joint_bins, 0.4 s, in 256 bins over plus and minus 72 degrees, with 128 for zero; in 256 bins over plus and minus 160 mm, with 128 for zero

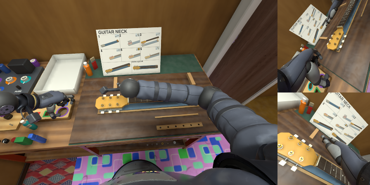R joints 54 20 -76 109 21 -95 81, 496 -12 953, 0 1 -100, 100 -8 0, 29, tips 64 98 77, 25 138 102, 4 145 110, -17 132 109, -40 110 96. L joints 81 82 -101 124 74 -38 6, 435 283 994, 0 0 -100, -77 64 0, 37, tips 15 -11 112, 15 -82 113, 7 -43 74, -10 -40 66, -22 -39 59. Torso joints 788. Base. Head -9 54. Camera 122 -11 1491, 58 -9 -81, -16 -99 0

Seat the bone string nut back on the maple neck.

128 128 128 128 128 128 128 0 122 103 139 120 73 150 128 60 129 131 75 135 133 96 138 128 128 128 128 128 128 128 97 128 128 128 128 128 128 128 128 128 128 128 128 128 128 128 128 128 128 128 128 128
